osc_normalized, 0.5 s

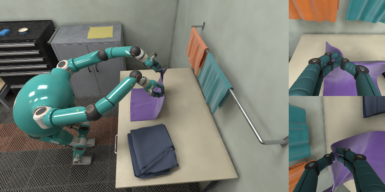R 802 -111 1031, 69 7 -72, -72 -6 -69, 0, tips 0 -9 146, 12 6 147, -12 7 148. L 824 100 1054, 75 -7 -66, -9 -100 1, 0, tips 0 5 143, 12 -3 146, -12 3 144. Base. Camera 637 -827 1802, 5 67 -74, 100 -8 0

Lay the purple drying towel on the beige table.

[0.178, 0.003, -0.266, -0.005, -0.043, 0.001, 0.99, 0.000, 0.000, 0.000, 0.000, 0.000, 0.000, 0.000, 0.000, 0.000, 0.176, 0.002, -0.270, -0.011, -0.072, 0.000, 1.00, 0.000, 0.000, 0.000, 0.000, 0.000, 0.000, 0.000, 0.000, 0.000, 0.000, 0.000, 0.000]
